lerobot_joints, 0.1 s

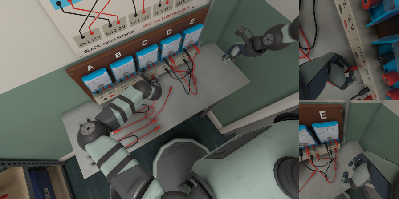R joints 170 40 14 144 40 -2 54, 387 -236 242, 12 56 -82, 53 -74 -42, 12, tips 14 22 91, 14 57 92, 5 36 62, -8 33 56. L joints 72 25 86 98 46 35 85, 529 -16 56, 58 -73 -35, 1 -42 91, 2, tips 14 -28 90, 17 -47 92, 5 -38 53, -8 -36 47. Torso joints 760. Base. Camera 195 201 762, 33 -18 -93, -49 -87 -1
{"right_j1.pos": 169.9, "right_j2.pos": 39.9, "right_j3.pos": 13.6, "right_j4.pos": 143.5, "right_j5.pos": 40.2, "right_j6.pos": -1.6, "right_j7.pos": 53.8, "right_grip.pos": 14, "right_thumb_x.pos": 14.1, "right_thumb_y.pos": 22.3, "right_thumb_z.pos": 90.5, "right_index_x.pos": 14.5, "right_index_y.pos": 56.5, "right_index_z.pos": 91.9, "right_middle_x.pos": 5.3, "right_middle_y.pos": 36.4, "right_middle_z.pos": 62.1, "right_ring_x.pos": -8.4, "right_ring_y.pos": 33.3, "right_ring_z.pos": 56.0, "left_j1.pos": 72.0, "left_j2.pos": 25.3, "left_j3.pos": 85.9, "left_j4.pos": 97.9, "left_j5.pos": 46.1, "left_j6.pos": 34.7, "left_j7.pos": 85.2, "left_grip.pos": 2, "left_thumb_x.pos": 13.9, "left_thumb_y.pos": -28.3, "left_thumb_z.pos": 89.9, "left_index_x.pos": 16.9, "left_index_y.pos": -47.3, "left_index_z.pos": 91.7, "left_middle_x.pos": 5.3, "left_middle_y.pos": -38.3, "left_middle_z.pos": 52.7, "left_ring_x.pos": -8.4, "left_ring_y.pos": -36.3, "left_ring_z.pos": 47.1, "t1.pos": 759.6, "forward.pos": 0.0, "left.pos": 0.0, "turn_left.pos": 0.0}

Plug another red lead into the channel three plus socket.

{"right_j1.pos": 169.8, "right_j2.pos": 39.9, "right_j3.pos": 13.5, "right_j4.pos": 143.4, "right_j5.pos": 40.1, "right_j6.pos": -1.6, "right_j7.pos": 53.8, "right_grip.pos": 14, "right_thumb_x.pos": 14.0, "right_thumb_y.pos": 22.1, "right_thumb_z.pos": 90.5, "right_index_x.pos": 14.5, "right_index_y.pos": 56.6, "right_index_z.pos": 91.8, "right_middle_x.pos": 5.3, "right_middle_y.pos": 36.4, "right_middle_z.pos": 62.3, "right_ring_x.pos": -8.5, "right_ring_y.pos": 33.3, "right_ring_z.pos": 56.1, "left_j1.pos": 72.2, "left_j2.pos": 25.1, "left_j3.pos": 86.1, "left_j4.pos": 97.5, "left_j5.pos": 46.1, "left_j6.pos": 34.6, "left_j7.pos": 85.1, "left_grip.pos": 0, "left_thumb_x.pos": 16.9, "left_thumb_y.pos": -43.3, "left_thumb_z.pos": 81.9, "left_index_x.pos": 18.9, "left_index_y.pos": -32.3, "left_index_z.pos": 81.7, "left_middle_x.pos": 5.4, "left_middle_y.pos": -37.6, "left_middle_z.pos": 53.1, "left_ring_x.pos": -8.4, "left_ring_y.pos": -36.4, "left_ring_z.pos": 47.1, "t1.pos": 759.7, "forward.pos": 0.1, "left.pos": 0.0, "turn_left.pos": 0.0}
